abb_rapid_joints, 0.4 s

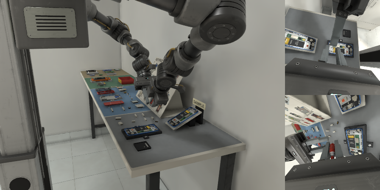R joints 76 15 -124 104 -10 -14 -17, 402 62 130, 1 69 -72, -1 -72 -69, 15. L joints 64 43 -106 110 -24 -4 -129, 401 94 127, 0 -71 -71, -100 0 0, 22. Torso joints 936. Base. Camera 105 -773 430, 27 92 -29, 96 -28 0
T_ROB_R: MoveAbsJ [75.8,14.6,-124.3,104.2,-10.4,-14.3,-17.3], vmax, fine, tool0;
T_ROB_R: g_MoveTo 14.7;
T_ROB_L: MoveAbsJ [63.9,42.7,-106.3,110.5,-23.8,-4.3,-128.6], vmax, fine, tool0;
T_ROB_L: g_MoveTo 22.1;
Set_torso [936.4];
Set_base [0.0,0.0,0.0];

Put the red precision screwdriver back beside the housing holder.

T_ROB_R: MoveAbsJ [75.9,14.6,-124.3,104.2,-10.5,-14.3,-17.2], vmax, fine, tool0;
T_ROB_R: g_MoveTo 0.4;
T_ROB_L: MoveAbsJ [63.7,40.6,-108.0,108.8,-22.0,-4.7,-128.6], vmax, fine, tool0;
